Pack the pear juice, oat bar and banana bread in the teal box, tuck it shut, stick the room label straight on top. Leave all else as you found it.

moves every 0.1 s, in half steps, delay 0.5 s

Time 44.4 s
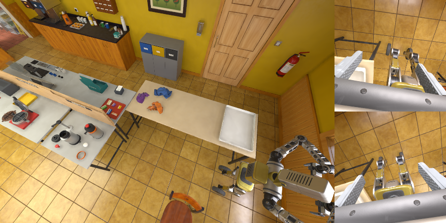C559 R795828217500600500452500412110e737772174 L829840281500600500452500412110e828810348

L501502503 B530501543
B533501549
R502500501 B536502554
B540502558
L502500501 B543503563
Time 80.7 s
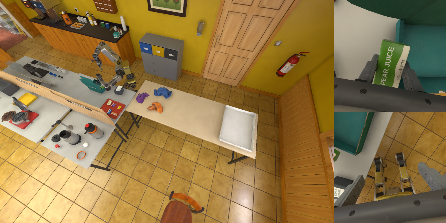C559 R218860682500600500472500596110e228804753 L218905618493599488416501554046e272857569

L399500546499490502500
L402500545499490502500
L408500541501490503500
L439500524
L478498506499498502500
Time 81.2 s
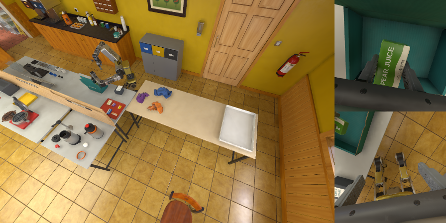C559 R218860682500600500472500596110e228804753 L191905631495599488411501546046e249856587

L495498496
hold
hold
hold
hold
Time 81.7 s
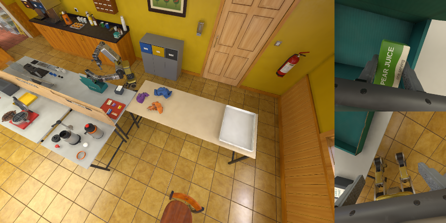C559 R218860682500600500472500596110e228804753 L170905642495599487408501539046e236856612

L501500498
L501500498
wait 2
L502540501
L502582501
L502600501
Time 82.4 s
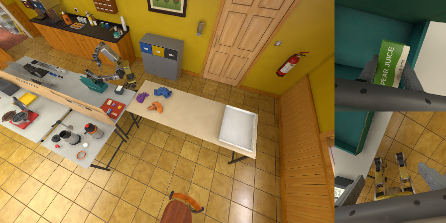C559 R218860682500600500472500596110e228804753 L170905641495599487408500538046e236856612

L500588500
L500566500
L500544500
L500520500
L502506501500500500511
hold
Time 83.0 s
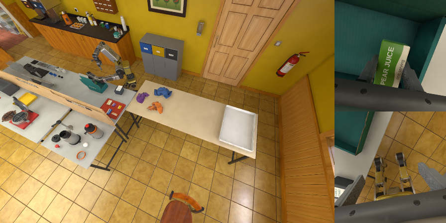C559 R218860682500600500472500596110e228804753 L171920641495599487408500538046e236863612

hold
hold
hold
hold
L498454499
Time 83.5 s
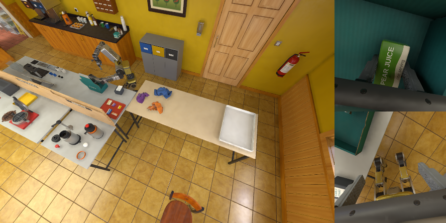C559 R218860682500600500472500596110e228804753 L171930641495599487408500538047e236868613

L500410500
L505392498
L517402492500496500500
L545432476500488500500
L577466464501480498497
L594488454499476497500
L599498453499476497497
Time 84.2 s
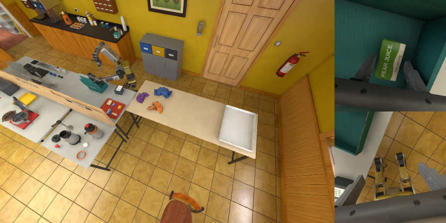C559 R218860682500600500472500596110e228804753 L171921641494599487408500538057e236863612

L599502453499476497500
L599502452499476497497
L599502452499476497500
L599502453499476497500
L599502453499474497500
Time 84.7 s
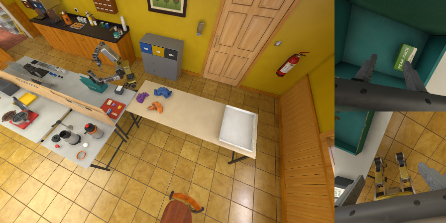C559 R218860682500600500472500596110e228804753 L185905634496599486404500526054e243856596

L599504453499474497500
L596504450499476497500
L594504445499476497500
L585506434498474499500
L575508423498474499500
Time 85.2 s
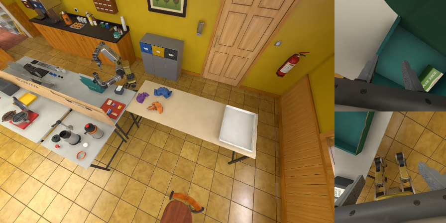C559 R218860682500600500472500596110e228804753 L212905621500599484400500505048e260856576

L562508413499474497500
L551510407499476497500
L544512404499476497500
L542512403498476499500
L540510402498476499500
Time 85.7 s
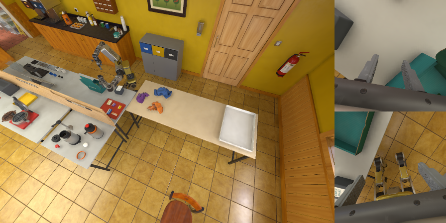C559 R218860682500600500472500596110e228804753 L237905606504599484402501481048e285858564

L540510402498476499500
L540510402498476499500
L540512402498476499500
L540512404497476501500
L541510405498476499500
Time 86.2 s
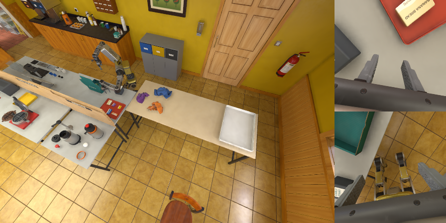C559 R218860682500600500472500596110e228804753 L251908581509598485409502459048e312860561

L540510402498478499500
L540510402498478499500
L540512404498476499500e506506502
L540510404498476499500
R500500500 L540510402498476499500
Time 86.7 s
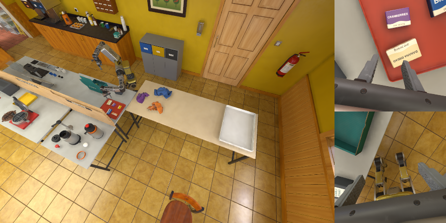C559 R218860682500600500472500596110e228804753 L262911554512598486421501439048e328860563

L540510402497476501500
L538512403496478500500
L537512405496478498500
L535510410498478499500e446500488
L532510416498480499500e436498487
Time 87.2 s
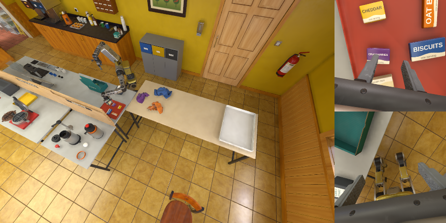C559 R218860682500600500472500596110e228805753 L274914528516598489436502423048e330861564

L522508440498486499500e445500491
L507504475e474502495
Le496500498
hold
L498500499
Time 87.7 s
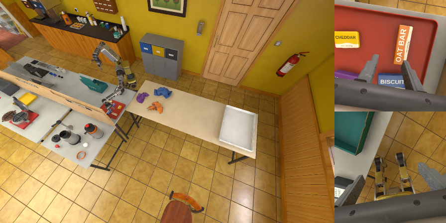C559 R218860682500600500472500596110e228804753 L285917502518598492455501411048e321861562

hold
hold
L500514500
L500538500
L502554501
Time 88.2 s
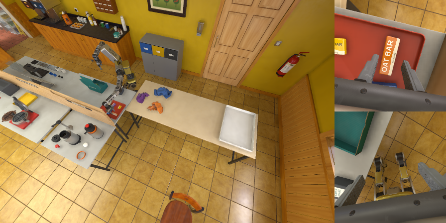C559 R218860682500600500472500596110e228804753 L288918494519598492461500408048e313861561

L502558501
L502542501
L500518500
hold
L498498499499500502497
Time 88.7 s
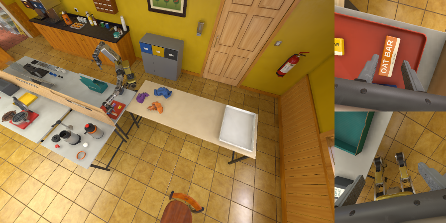C559 R218860682500600500472500596110e228804753 L288922494519598492461500408048e313862561

hold
L500500500
L500500500500500500497
hold
L500500500500500500497
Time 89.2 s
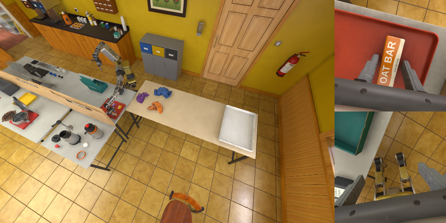C559 R218860682500600500472500596110e228804753 L288930494519598492461500408048e312864561

hold
L500500500500500500497
hold
L500500500500500500497
hold
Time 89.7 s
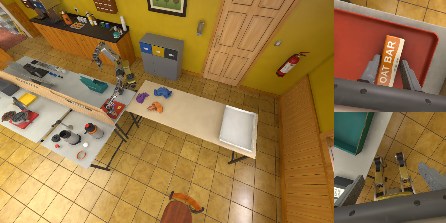C559 R218860682500600500472500596110e228804753 L288930494519598492461500408042e312864561

L500500500500500500497
hold
hold
hold
hold
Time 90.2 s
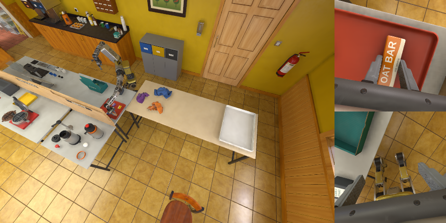C559 R218860682500600500472500596110e228804753 L288930494519598492461500408033e312864561

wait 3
L499500502
hold
hold
L499492502
L495458511500502500500
L488426528500508500500
L478436556500516500500
L467464582501522498500
L461482594501524498500
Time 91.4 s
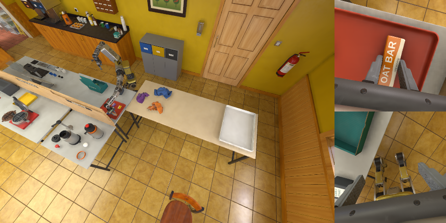C559 R218860682500600500472500596110e228804753 L288930494519598492461500408032e312864561

L457488599500526500500
L458490602502526501500e532502507
L457490604502526501500e520504504
L455490603503526499500e508502501
L456488601503526499500e499500497
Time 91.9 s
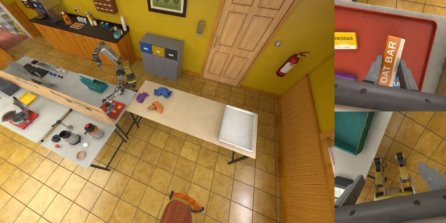C559 R218860682500600500472500596110e228804753 L283918505518598490451500413032e324860562

L455490603503528499500e492500494
L455490603502528501500e481500494
L456490601502526501500
L456490601502526501500
L458490602501526498500
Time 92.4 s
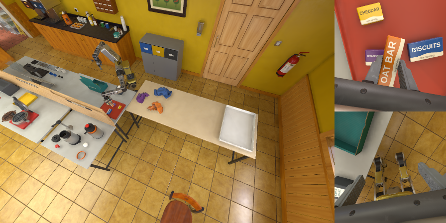C559 R218860682500600500472500596110e228804753 L272914532515598485431499427032e332860565

L456488601501526498500
L456488601502526501500
Re499500502 L458488602502528501500e423492493
L457488599501528498500
L455488598500526500500
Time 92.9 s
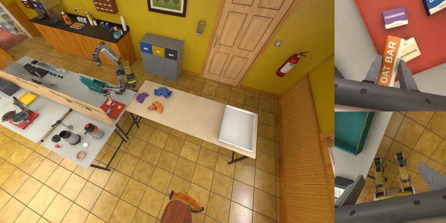C559 R218860682500600500472500596110e228804753 L260911560510598482415499447032e326860563

L451490597502526501500
L442490593502528501500
L429492583503528499500
L418496573501528498500e395488537
L409498563500528500500
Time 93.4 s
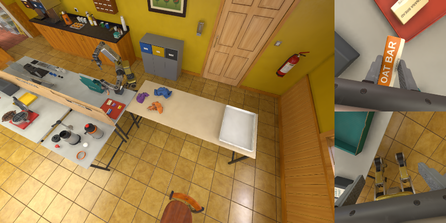C559 R218860682500600500472500596110e228804753 L248907587506598479404500471032e306859560

L404498554501526503500
L402500549502526501500
L401500548500528500500
L400500550499528502500
L398500549501528503500
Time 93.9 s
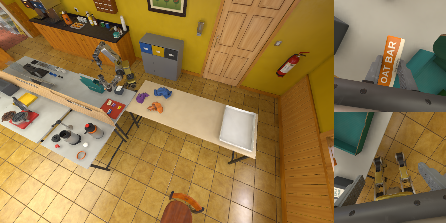C559 R218860682500600500472500596110e228804753 L231905611502598479400501496032e276857567

L399500548501526503500
L404500546499526502500
L437498529499518502500
hold
hold
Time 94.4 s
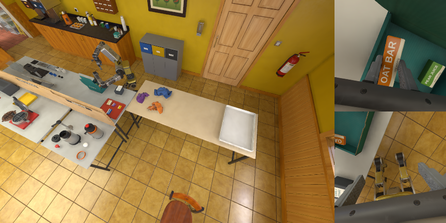C559 R218860682500600500472500596110e228804753 L204905626496598479402501522032e253856583

L500500496
hold
hold
L500542500
L500586500
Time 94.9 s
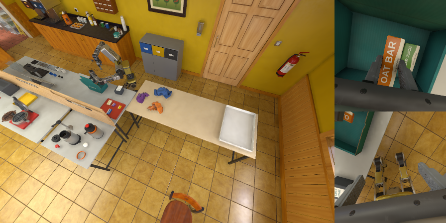C559 R218860682500600500472500596110e228804753 L185905636492598480408501539032e242856597

L500602500
L500592500
L502570501
L502546501
L500522500
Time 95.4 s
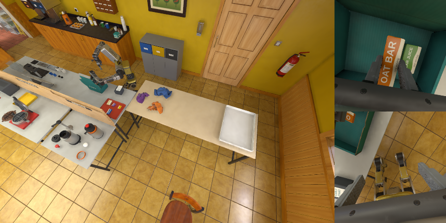C559 R218860682500600500472500596110e228804753 L185911635492598480408500538032e243857597

L500506500502500501511
hold
hold
hold
hold
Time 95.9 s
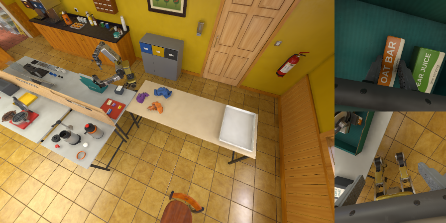C559 R218860682500600500472500596110e228804753 L186931635492598480408500539032e243868597

hold
L498454499
L501408498
L505388498
L517400492499500497526
L546432474501498498500
L578466460
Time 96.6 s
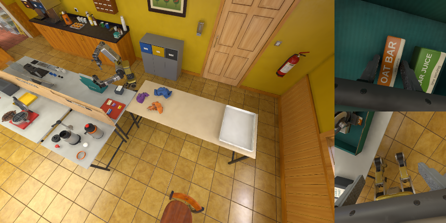C559 R218860682500600500472500596110e228804753 L186930635492598481408500538043e243868597

L595488452501496498500
L598496451501496498500
L598502451
L598502449503498499500
L598502449503496497500
